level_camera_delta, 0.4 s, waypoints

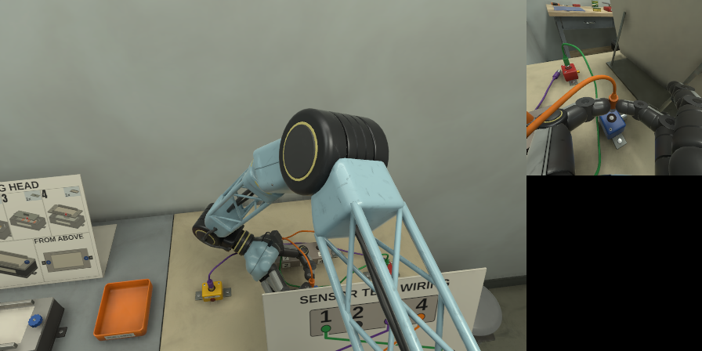R 81 785 427, 84 38 -38, -40 -3 -91, 7, tips 0 -18 159, 30 94 176, 0 12 161, -30 93 177. Base. Camera 1719, -3 69 72, 100 4 0

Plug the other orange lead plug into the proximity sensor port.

R498520500499500501493t500511493i500500500m500484490r500501500
